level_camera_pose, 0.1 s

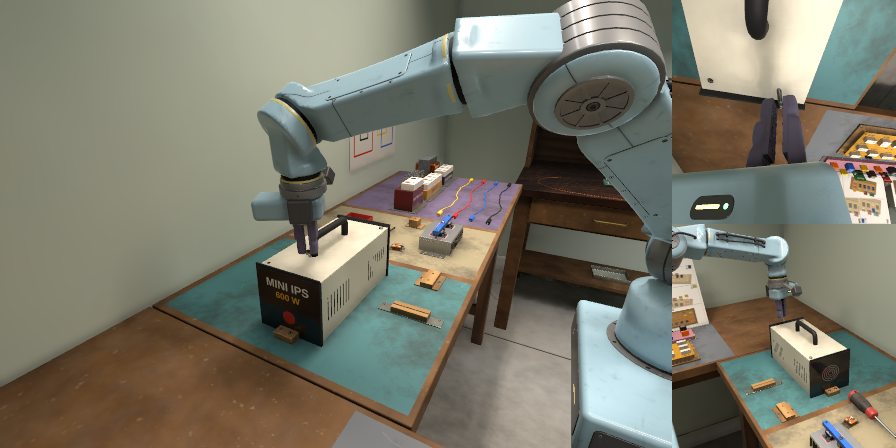R -44 243 524, 6 99 10, 99 -5 -12, 7. Camera 1209, 0 37 93, 100 1 0
R489561381506599510599495488007

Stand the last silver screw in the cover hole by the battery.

R482561385502598481600497493000
